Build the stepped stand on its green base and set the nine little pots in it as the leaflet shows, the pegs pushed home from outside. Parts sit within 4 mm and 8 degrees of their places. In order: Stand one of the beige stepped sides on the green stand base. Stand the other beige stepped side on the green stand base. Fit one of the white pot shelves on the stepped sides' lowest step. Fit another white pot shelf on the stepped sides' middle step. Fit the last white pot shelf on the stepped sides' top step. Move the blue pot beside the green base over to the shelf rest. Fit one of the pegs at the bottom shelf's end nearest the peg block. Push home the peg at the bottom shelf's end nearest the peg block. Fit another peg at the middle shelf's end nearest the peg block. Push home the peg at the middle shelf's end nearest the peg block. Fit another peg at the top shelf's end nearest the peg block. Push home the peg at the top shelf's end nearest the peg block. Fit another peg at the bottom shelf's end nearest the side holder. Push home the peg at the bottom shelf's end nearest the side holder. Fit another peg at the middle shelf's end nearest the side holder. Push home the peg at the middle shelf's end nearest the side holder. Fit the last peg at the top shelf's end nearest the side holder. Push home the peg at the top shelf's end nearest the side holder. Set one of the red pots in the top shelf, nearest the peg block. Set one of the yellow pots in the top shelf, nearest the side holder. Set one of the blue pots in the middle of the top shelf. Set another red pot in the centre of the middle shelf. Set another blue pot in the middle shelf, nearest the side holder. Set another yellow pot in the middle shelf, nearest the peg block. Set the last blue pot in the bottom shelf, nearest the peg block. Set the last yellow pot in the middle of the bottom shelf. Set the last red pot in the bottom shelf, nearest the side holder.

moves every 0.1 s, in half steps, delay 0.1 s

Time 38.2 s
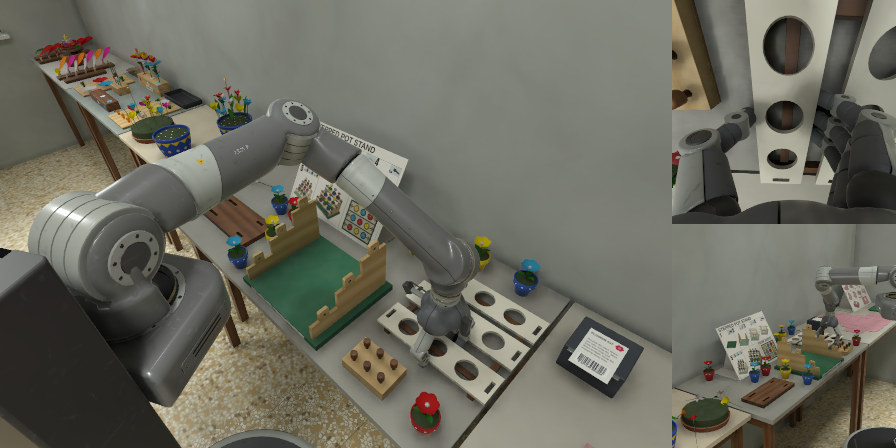C539 R545711389500600500574500567074t500451676i530549678m500549678r470549678e471590429

R498478501
R496462501
R489434505
R480412510e466436518
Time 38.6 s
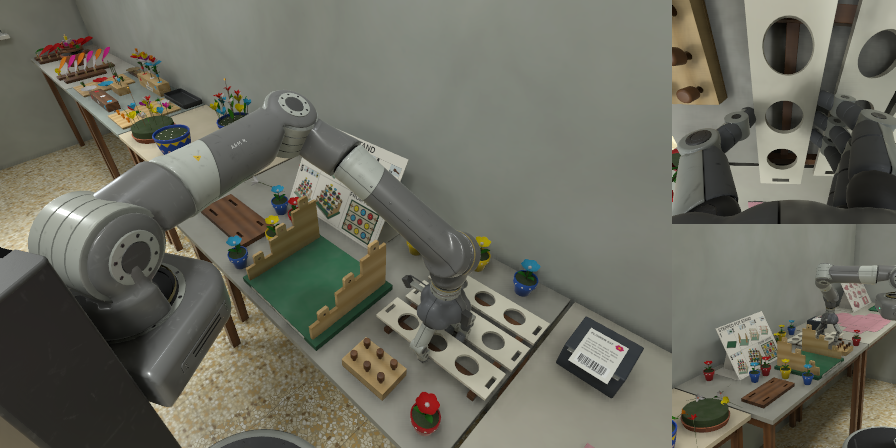C539 R544704390500600500574500567074t500451676i530548678m500549678r470549678e470586430

R471400514e455428519
R465398516e450424516
R463398516e449422510
R461400517e446424507
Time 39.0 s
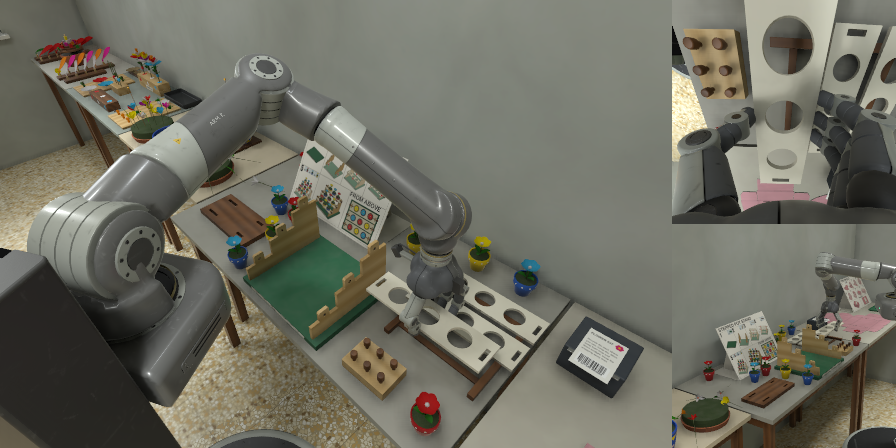C539 R538682393501600500574499567074t500451676i530548678m500548678r470549678e461571434

R456406521e441428504
R449420525e435438504
R431450534e418460510
R412480543e406476514
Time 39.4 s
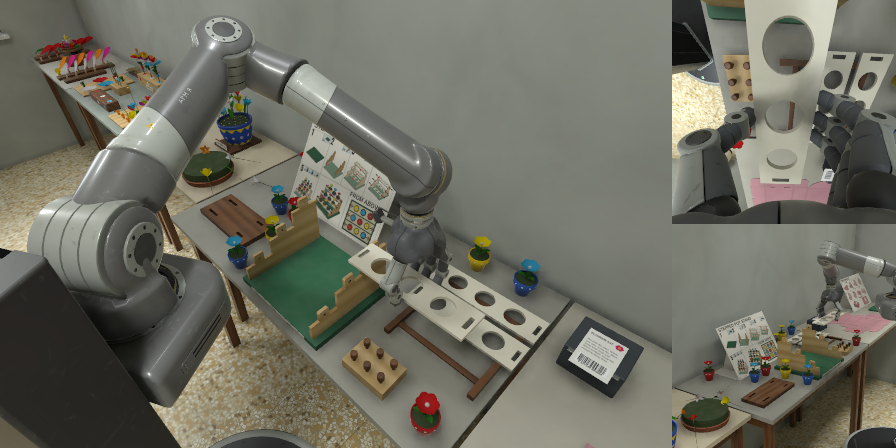C539 R527663398501600500574499567074t500451676i530548678m500548678r470549678e447555435

R403504548e400492515
R403514548e398504514
R405520545
R405522545
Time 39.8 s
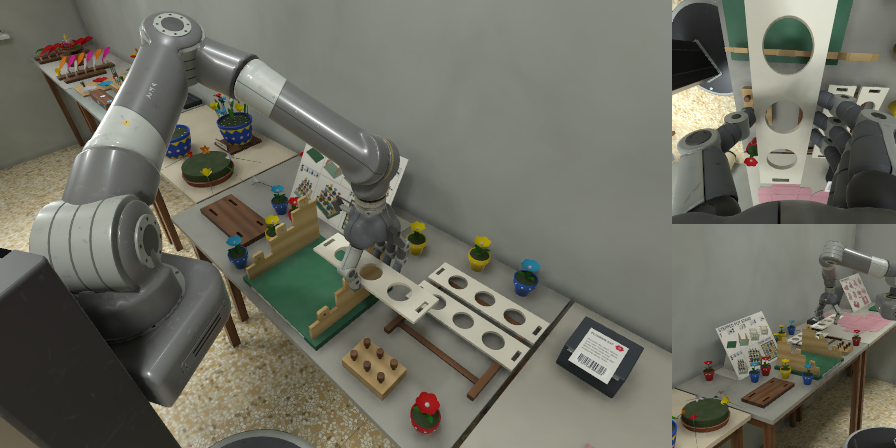C539 R506665408500600500574500567074t500451676i530548678m500548678r470549678e424552438

R405522545e399508495
R403522548e395514490
R403522548500498500500e395512481
R405522545e402514475
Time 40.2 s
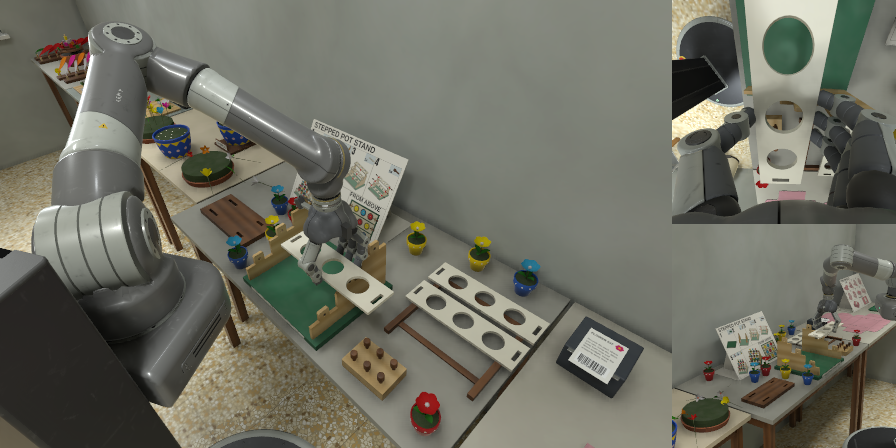C539 R484670419500600500574500567074t500451676i530548678m500548678r470549678e401555437

R407524545e405514470
R407528545e410516467
R416544540e426528473
R430560532e445544482
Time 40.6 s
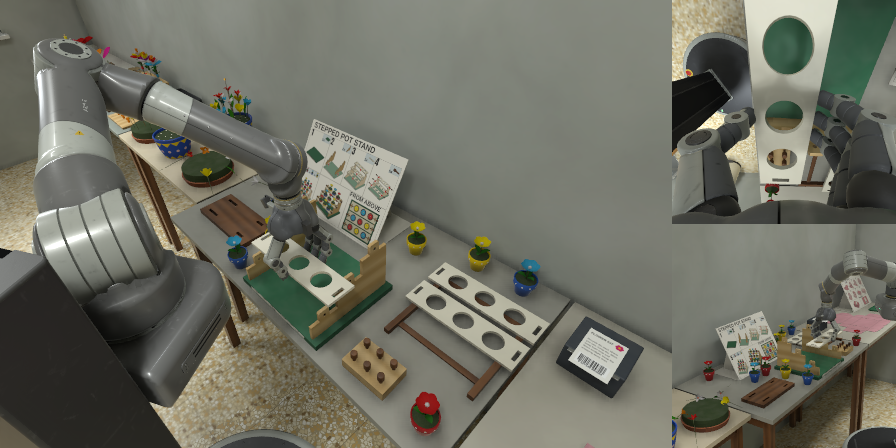C539 R463676429501600499574500568074t500451676i530548678m500548678r470549678e378558431

R460562519e472548495
R486552508e493540506
R499530502e504524507
hold
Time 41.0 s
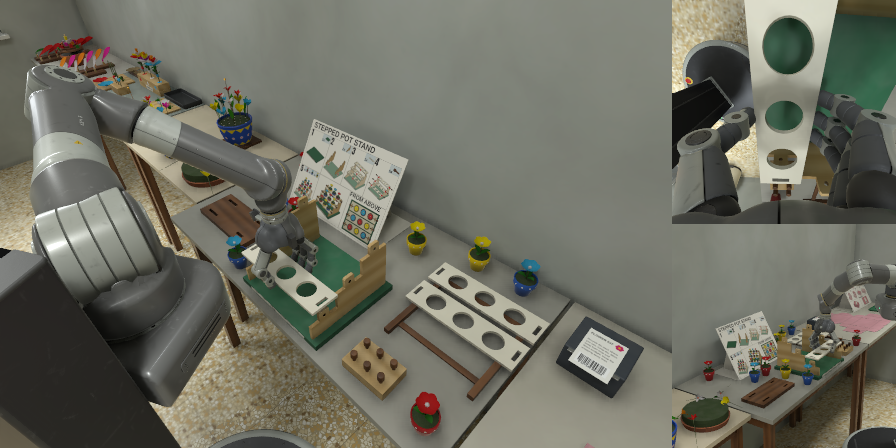C539 R455689433501600499574500568074t500451676i530548678m500548678r470549678e370568429

hold
R499498498
hold
hold
hold
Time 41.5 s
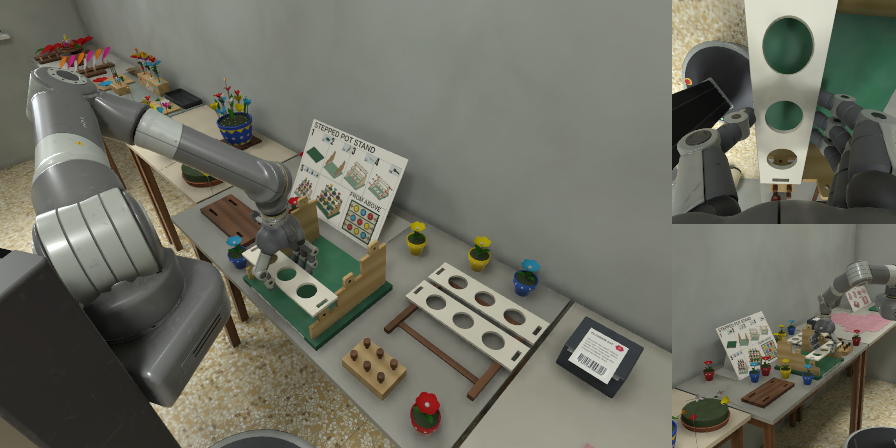C539 R455689433500600500574500568074t500451676i530548678m500548678r470549678e370569429

hold
R500510500
R499520498502500501500
R499522498
R502520499500502500500
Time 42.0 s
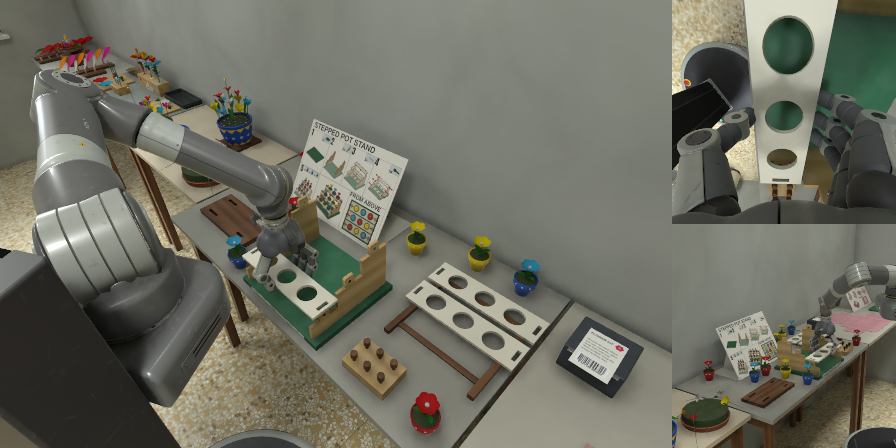C539 R455692433500600501574500568074t500451676i530548678m500548678r470549678e371570430

R500524500
R500530500
R500528500
R500520500
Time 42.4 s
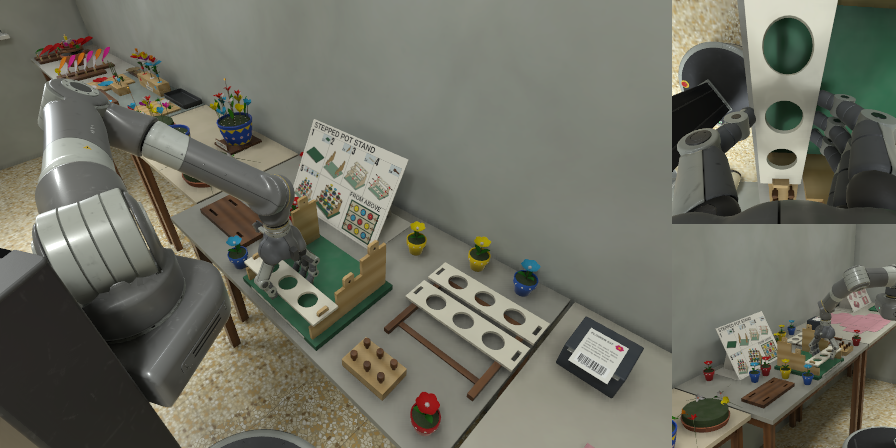C539 R455698433500600500574500567074t500451676i530548678m500548678r470548678e372575431

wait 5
Rt500513499i500493500m500493500r500493500
Rt500499500i500499500m500499500r500499500
Rt500498500i500501500m500501500r500501500
R500502500t500498500i500503500m500503500r500503500
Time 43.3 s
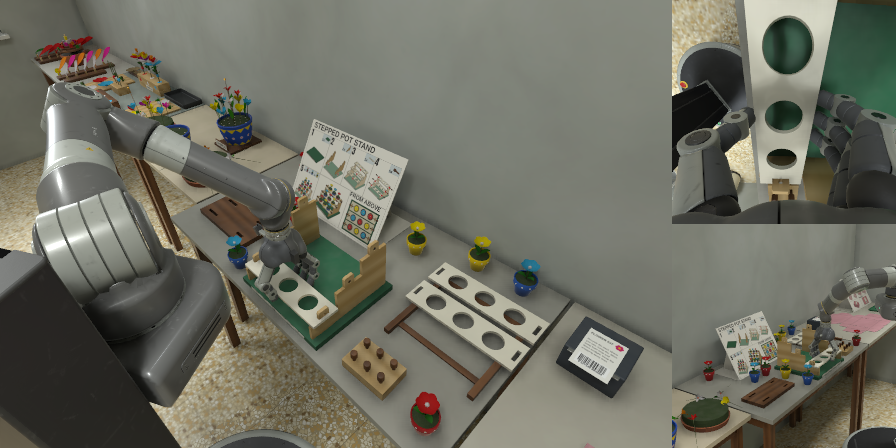C539 R455699433500600500574500567076t500449676i530549678m500549678r470549678e372577432

Rt500497500i500504500m500504500r500504500
Rt500494500i500506500m500506500r500506500
Ri500504500m500504500r500503500
Rt500497500i500502500m500502500
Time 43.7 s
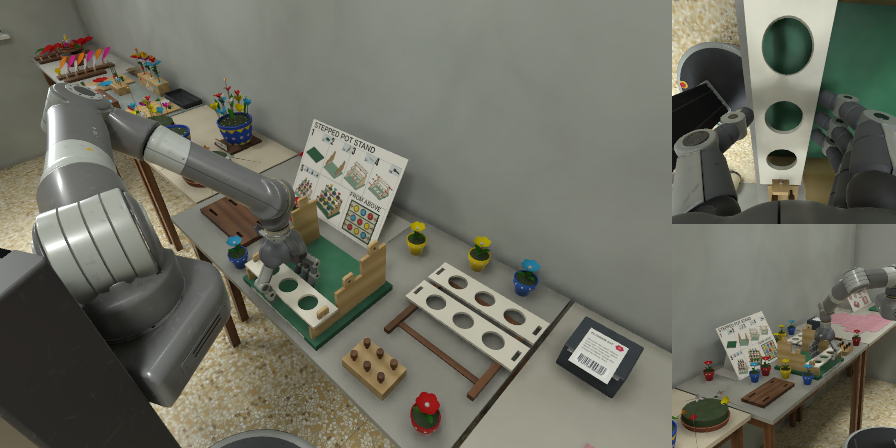C539 R455700433500600500574500567085t500445676i530554678m500554678r470554678e372577432

hold
hold
R502486499
R502462499e494476493
R510444497
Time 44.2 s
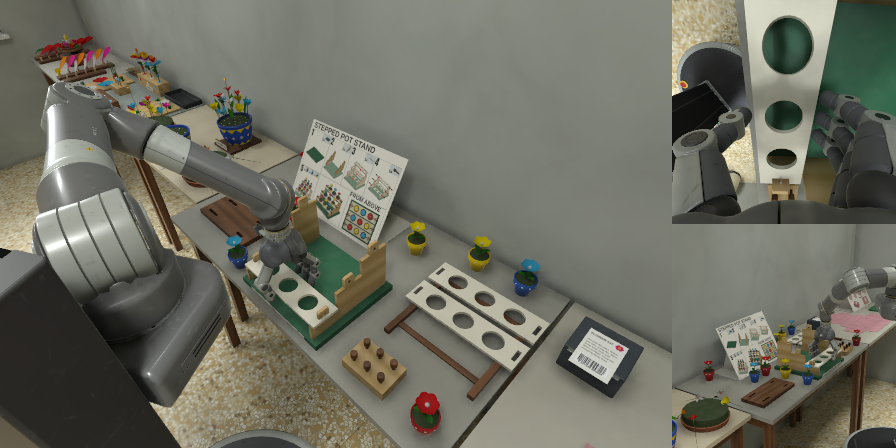C539 R455698433500600500574500567088t500443676i530554678m500555678r470554678e372576432

R529436492
R553432487
R569430485
R576428481e565454517
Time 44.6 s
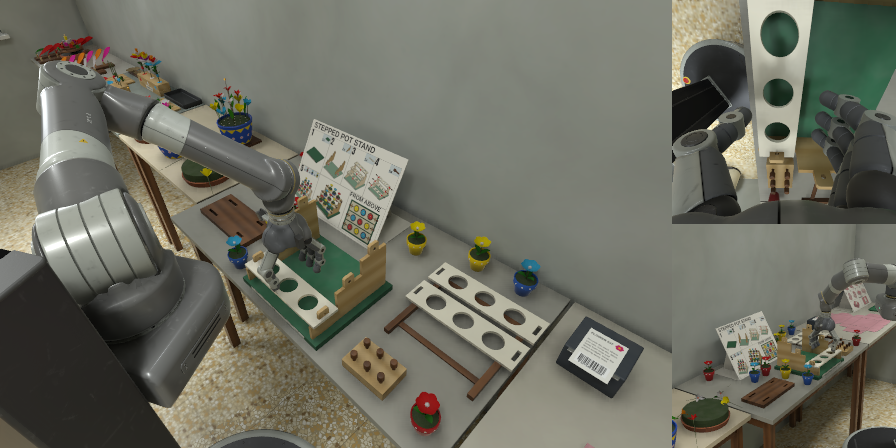C539 R464683431500600501574500567088t500443676i530554678m500555678r470554678e380563433

R578428481e566458515
R580430482e567456510
R582432481e571456507
R588444480e577468510
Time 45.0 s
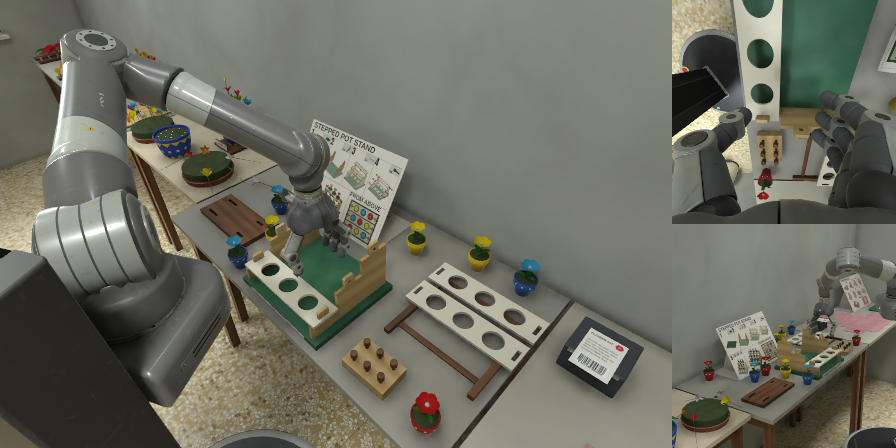C539 R479669427500600501574500567088t500443676i530554678m500555678r470554678e391555435

R595464478e589482513
R599486477e597500514
R603500475e603512513
R601516476e603524511
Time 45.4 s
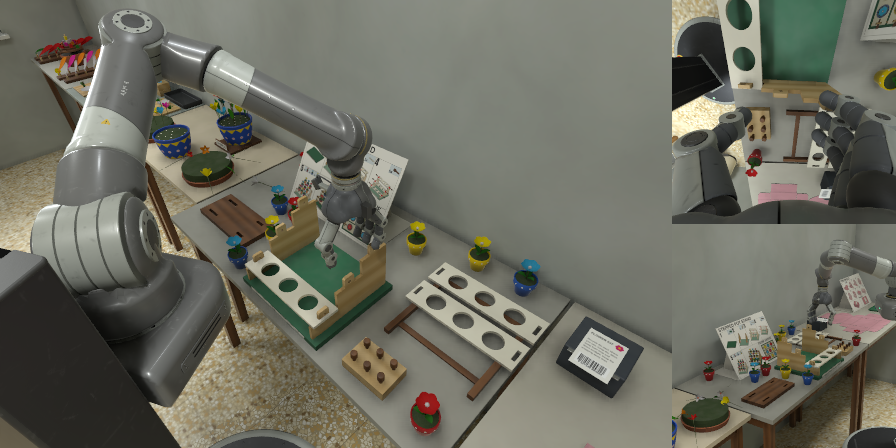C539 R500660422499600501574500567088t500443676i530554678m500555678r470554678e411550437

R597534477
R594550478
R588560480e589552500
R584562481e582562498
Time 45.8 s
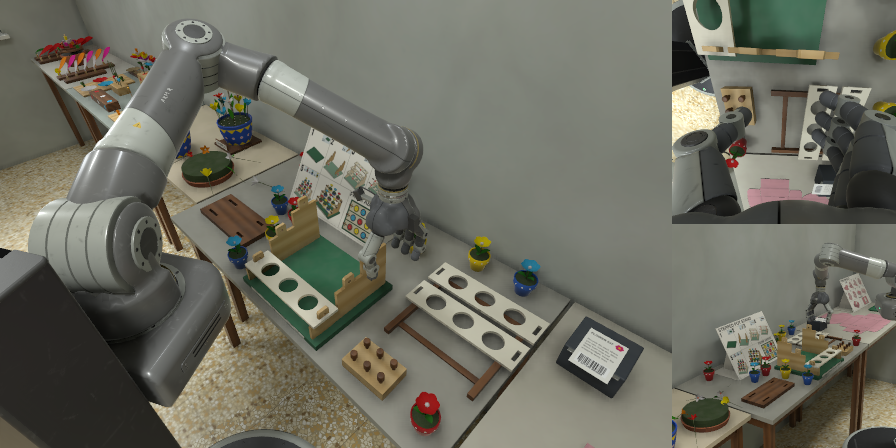C539 R522667417499600500574501567088t500443676i530554678m500555678r470554678e435557439

R584564481
R584566481
R584566481
R583566483e574564473
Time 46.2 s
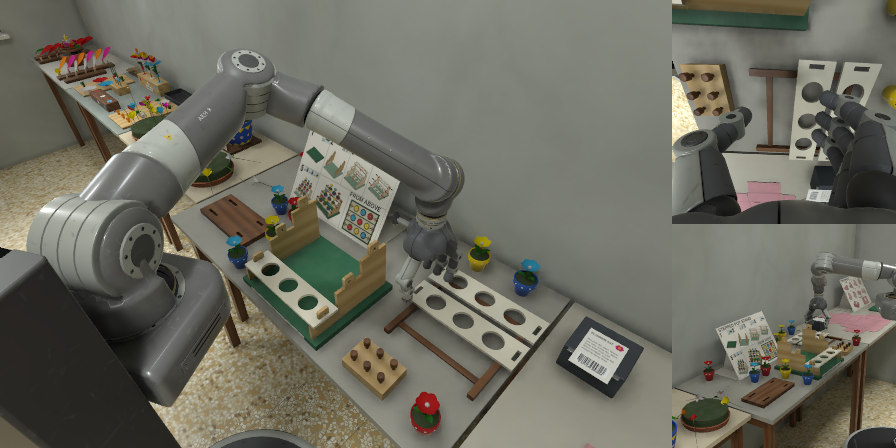C539 R541681412499600500574501567088t500443676i530554678m500555678r470554678e455570436

R583564483e572566468
R572558484e560560469
R557546488
R534530495
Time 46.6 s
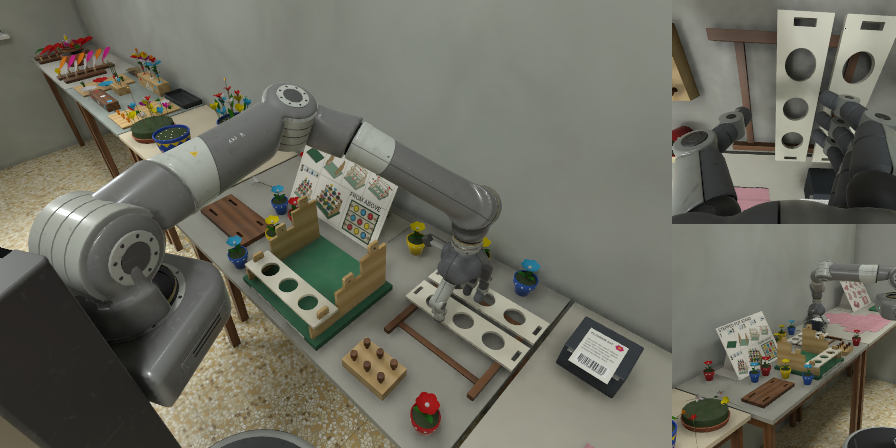C539 R559695407499600500574501567088t500443676i530554678m500555678r470554678e472584428

R513512501
hold
hold
hold
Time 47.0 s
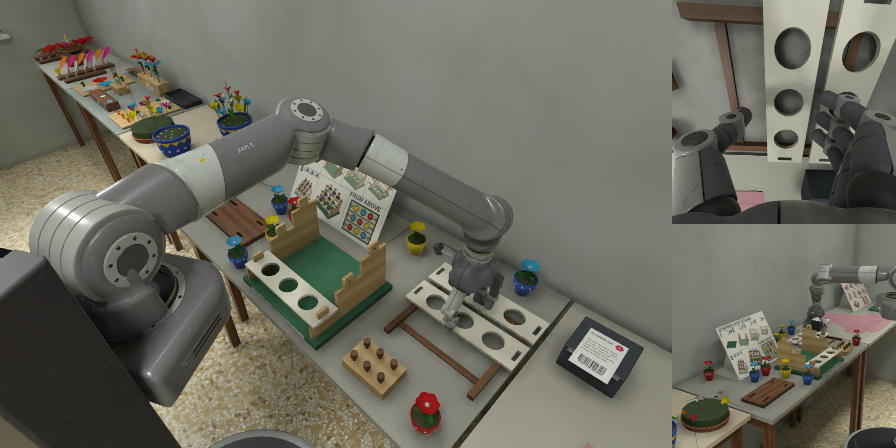C539 R564699407499600500574500567088t500443676i530554678m500555678r470554678e476588426

hold
hold
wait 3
R501516504
R502534506
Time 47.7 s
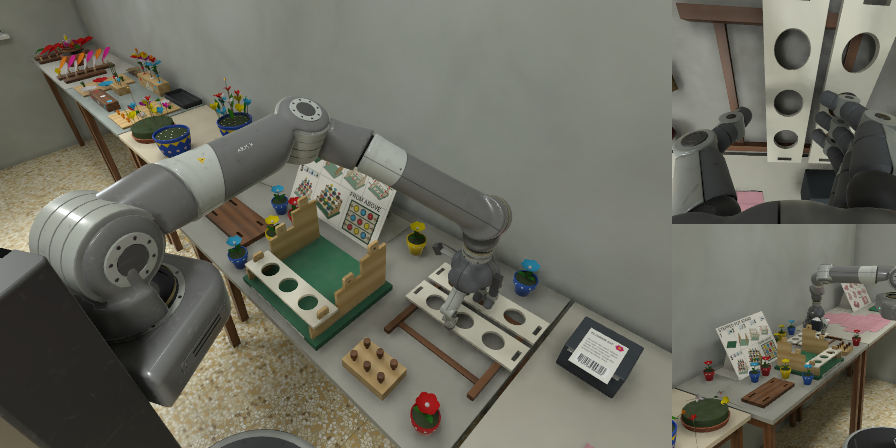C539 R564699407500600500574500567088t500443676i530554678m500555678r470554678e476588426

R503544503
R503544503
R500538500499498498500
R498526501
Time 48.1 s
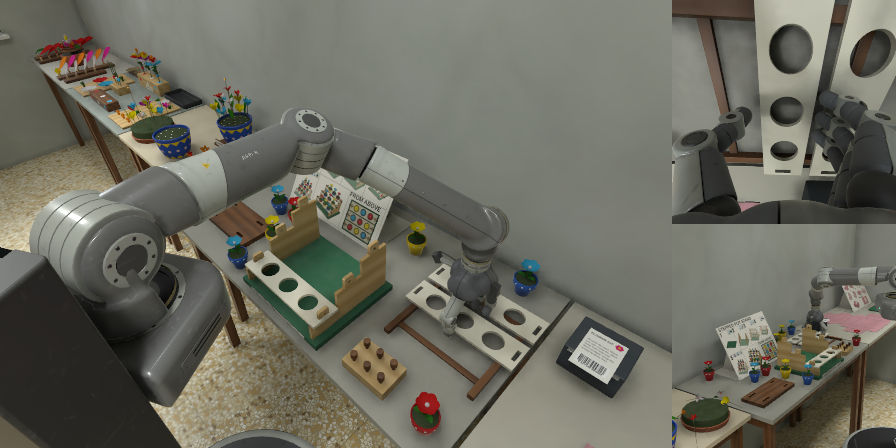C539 R564707408499600500574500567088t500443676i530554678m500555678r470554678e478594424

R498514501500500500500
hold
hold
hold
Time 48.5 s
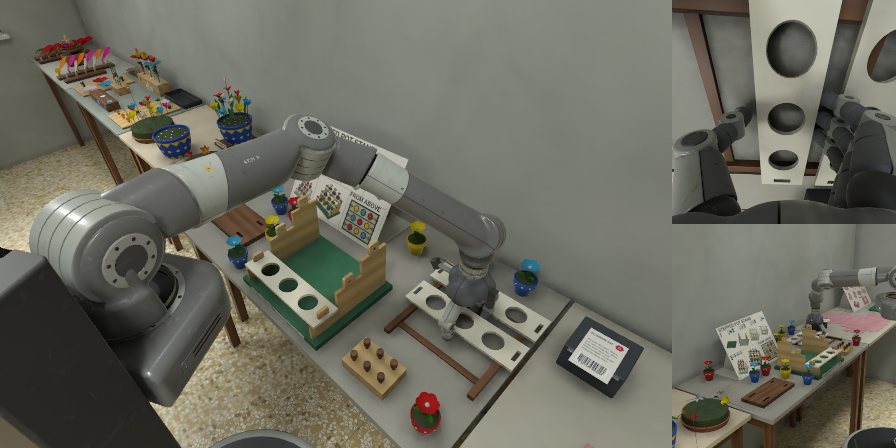C539 R564711408500600500574500568088t500443676i530554678m500554678r470554678e478596424

Rt500504500i500496500m500496500r500496500
Rt500512500i500488500m500488500r500488500
Rt500512500i500488500r500488500
R500500500t500501500i500501500m500501500r500501500
Rt500508500i500499500m500500499r500499500
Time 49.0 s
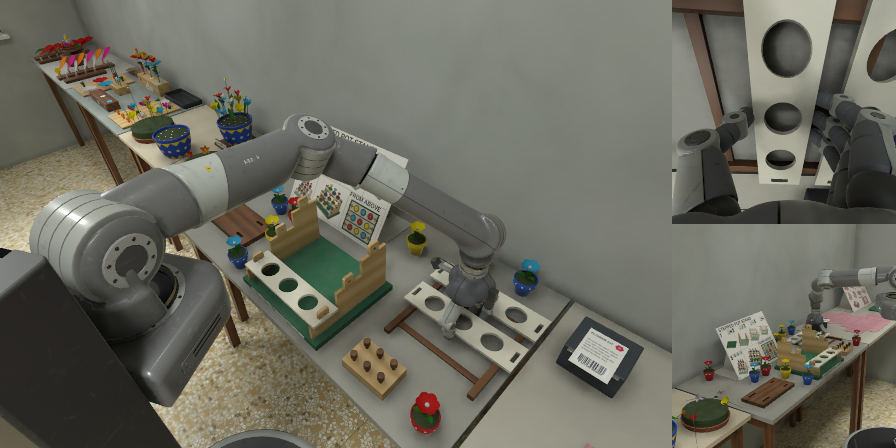C539 R564711408500600500574500568076t500448676i530547678m500547678r470547678e478596424

Rt500517497i500495499m500495499r500495499
Rt500524496i500489499m500489499r500489499
R500496500t500521496i500488499m500488499r500488499
R500490500t500524495i500484498m500484498r500484498e495500504
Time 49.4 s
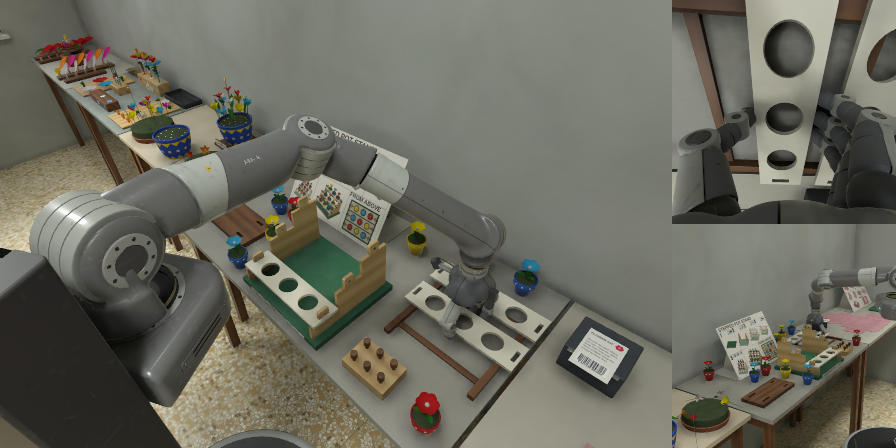C539 R564711408500600500574500568074t500451676i530549678m500549678r470549678e478596424

R500478500
R498466501
R491442505t500524496
R481420507e473444522
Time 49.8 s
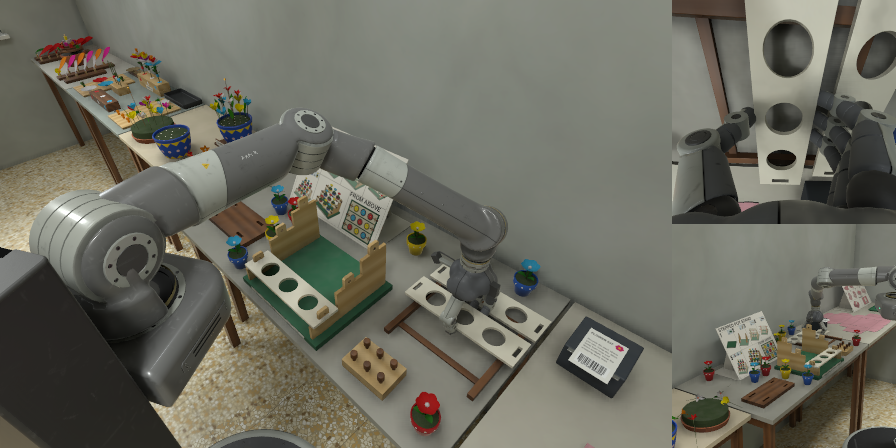C539 R564705408500600500574500568074t500451676i530548678m500548678r470548678e477593425

R474406511
R468404513
R466404513e458434520
R465404516e452442520
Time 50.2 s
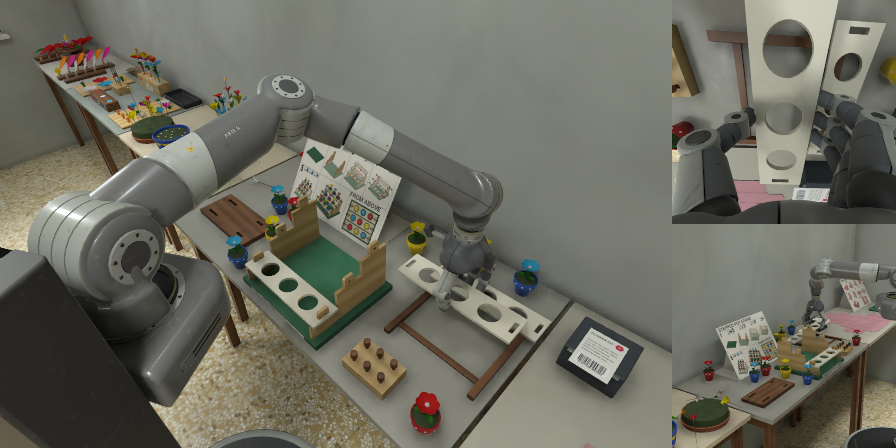C539 R558685410501600501574499568074t500451676i530548678m500548678r470548678e470579430

R461408517
R455414519
R440432525
R424452534e422462519
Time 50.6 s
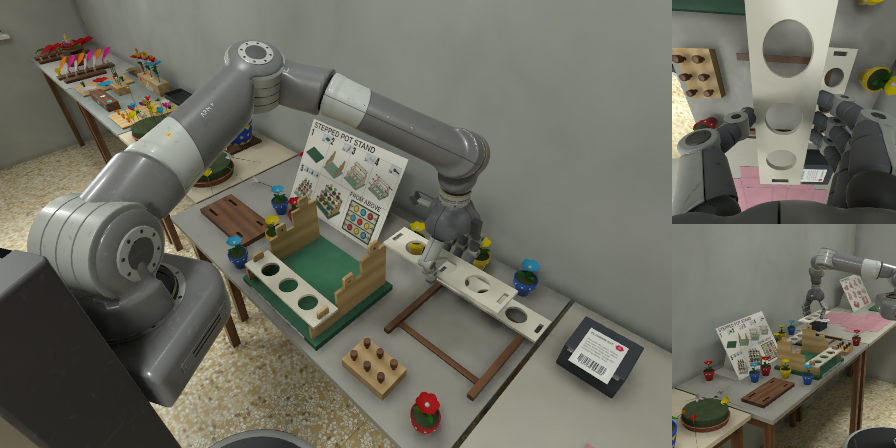C539 R548665414501600501574499567074t500451676i530548678m500548678r470548678e459564433

R411472539e413476522
R407486540e410480519
R407494540e409484515
R407496540e408488511
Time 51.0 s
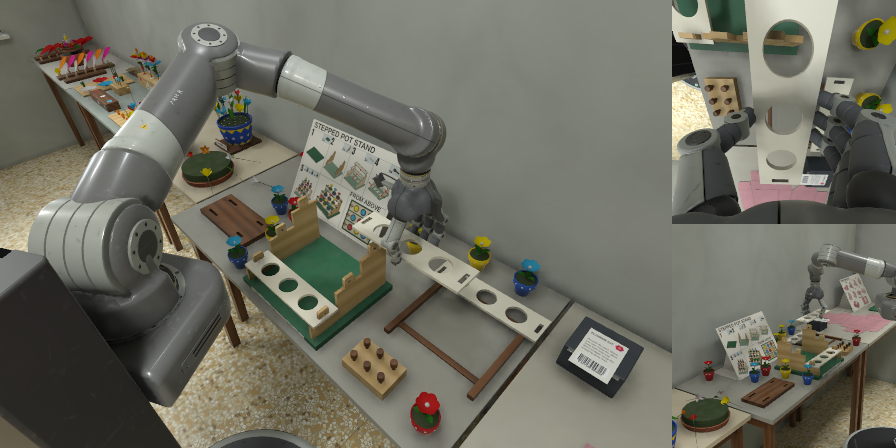C539 R529660423501600500574499568074t500451676i530548678m500548678r470548678e439557438

R405496541e406490505
R405496541e404488500
R405496541e407492495
R407498540e409496492
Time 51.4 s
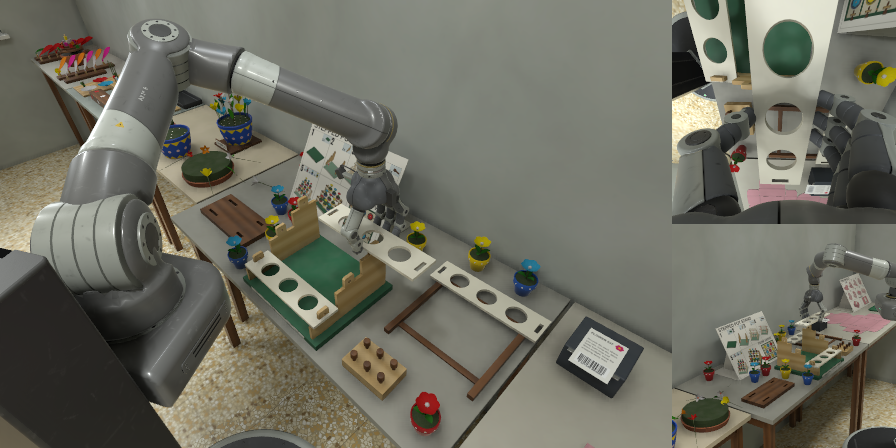C539 R508659432501600500574499568074t500451676i530548678m500548678r470548678e418555439

R407502540e411500487
R407506540e412502483
R409516538e416510482
R413528537e422518482
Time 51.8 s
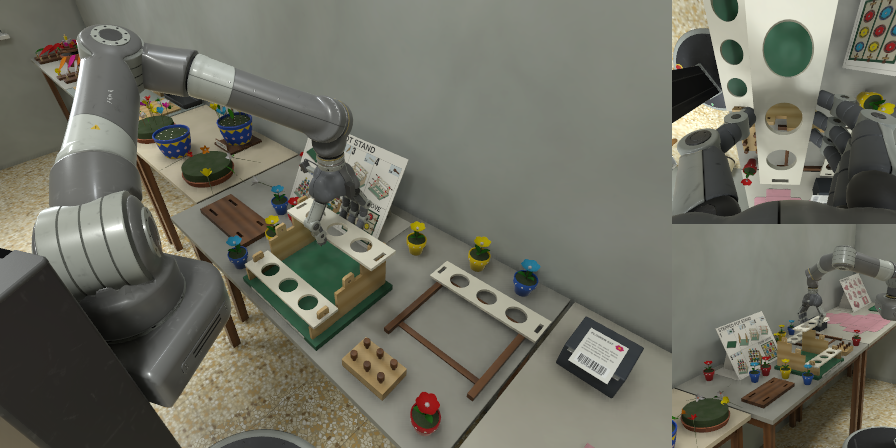C539 R487660441501600500574499567074t500451676i530548678m500548678r470548678e397555437

R424548532e439532488
R441562527e457544495
R467562515
R487552506
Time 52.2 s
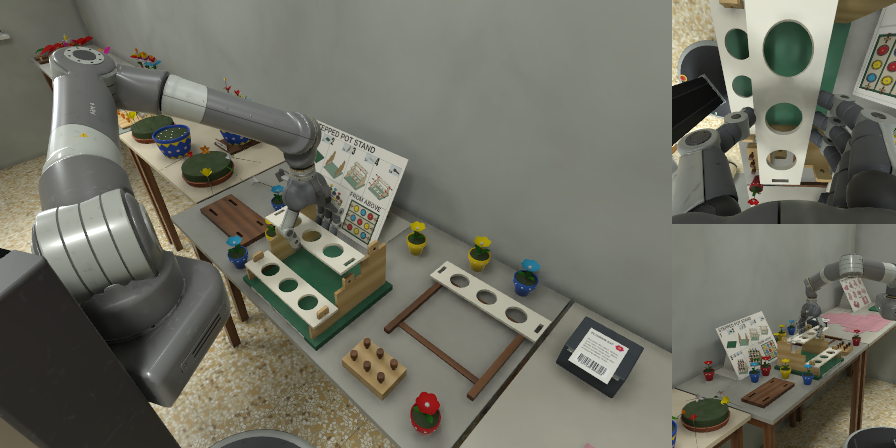C539 R472671448500600500574500568074t500451676i530548678m500548678r470548678e382562434

R498528501
hold
hold
hold
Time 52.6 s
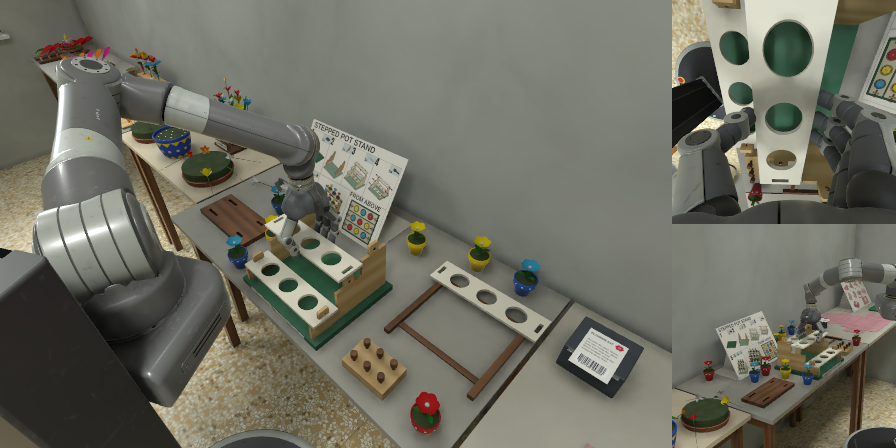C539 R471677448500600500574500568074t500451676i530548678m500548678r470548678e382567435

hold
R501510498
R501520498
R502520499
R502520499
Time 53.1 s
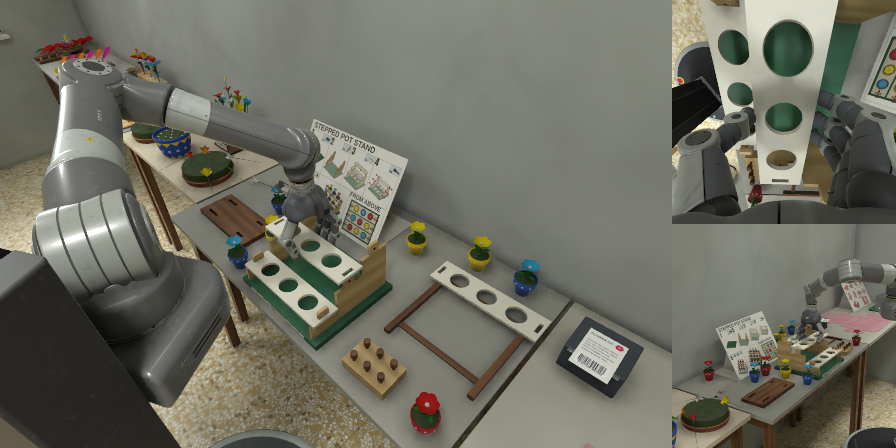C539 R471679448500600500574500567074t500451676i530548678m500548678r470548678e382568435

R499526498e501522504
R500532500e499530504
R500526500
R502518499
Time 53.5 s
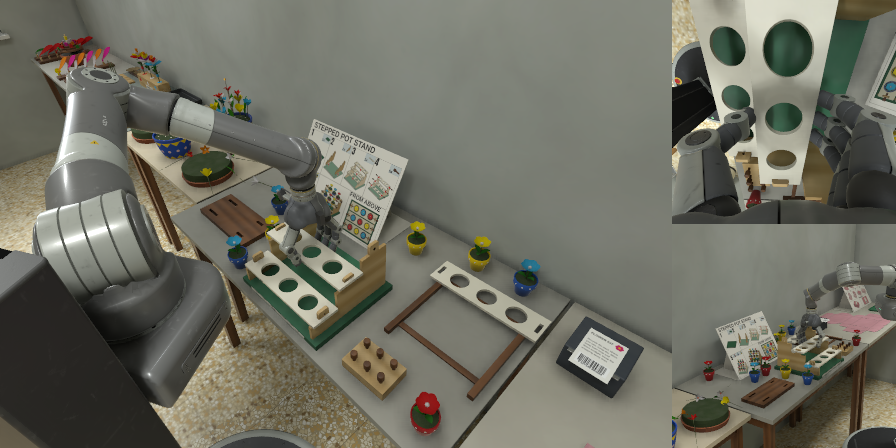C539 R471685448500600500574500568074t500451676i530548678m500548678r470548678e383573436

R500510500
R500502500
hold
hold
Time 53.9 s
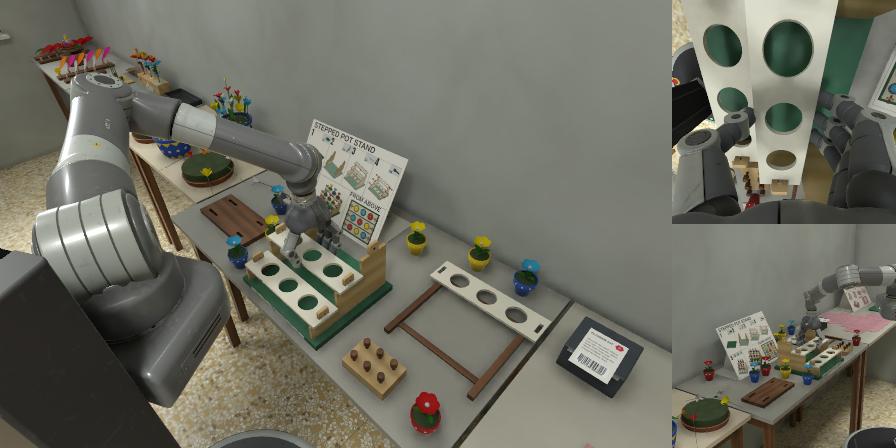C539 R471687448500600500574500568074t500451676i530548678m500548678r470548678e383574437

hold
Rt500513499i500493500m500493500r500493500
Rt500499500i500499500m500499500r500499500
Rt500499500i500501500m500501500r500501500
Rt500498500i500503500m500503500r500503500
Rt500497500i500504500m500504500r500504500
Rt500494500i500506500m500506500r500506500
Ri500504500m500504500r500504500
Rt500497500
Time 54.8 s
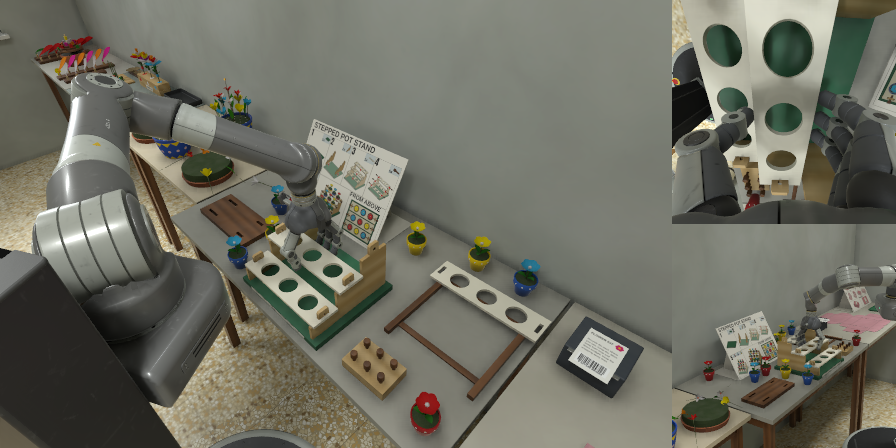C539 R471687448500600500574500568083t500446676i530552678m500552678r470552678e383575437

hold
hold
R500488500
R500464500
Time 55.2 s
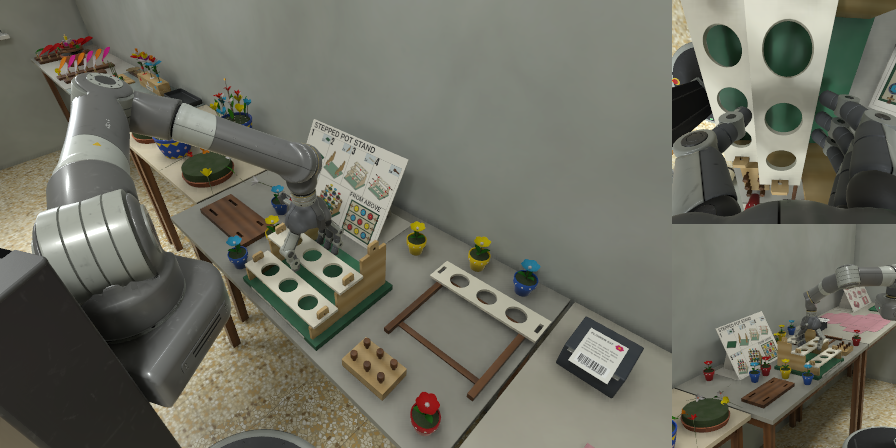C539 R471687448500600500574500568088t500443676i530554678m500554678r470554678e383575437

R510448497
R529444492e517468502
R553444489
R573446486
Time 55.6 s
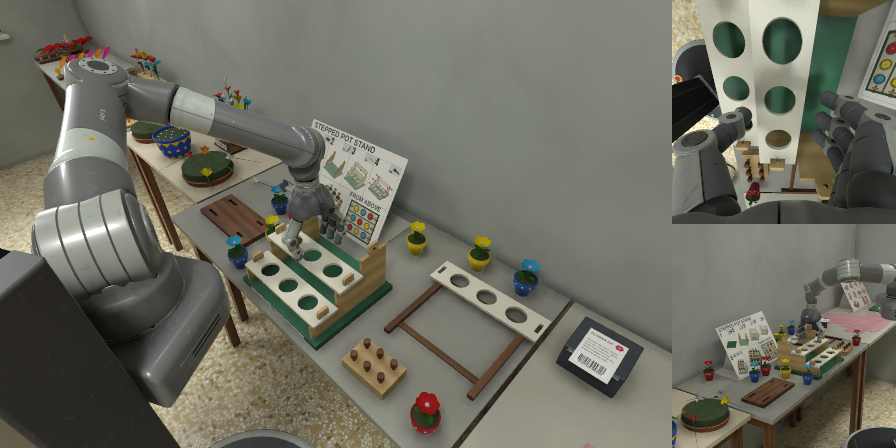C539 R476676447500600500574500568088t500443676i530554678m500554678r470554678e384568436

R584448483
R590454481e577476514
R595466482e583488514
R598476481e591494512
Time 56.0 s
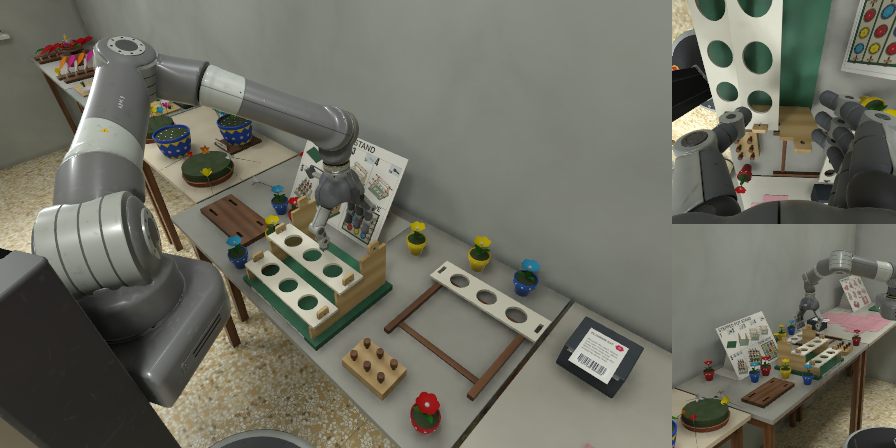C539 R495665443500600500574500568088t500443676i530554678m500554678r470554678e400560439

R602490480e594502509
R602504478e595514507
R600516480e594522503
R598524481e593528499
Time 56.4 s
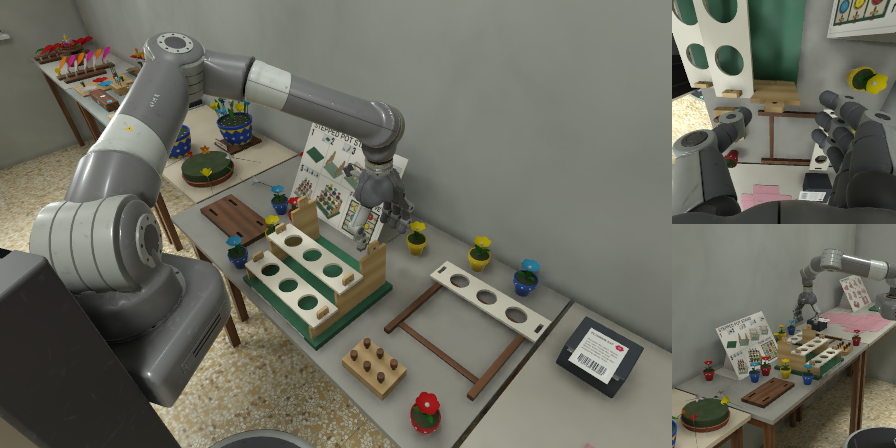C539 R517664438499600500574501568088t500443676i530554678m500554678r470554678e422561441

R596532480e594536495
R594538480e590540489
R593542483e587542484
R593542483e585542478
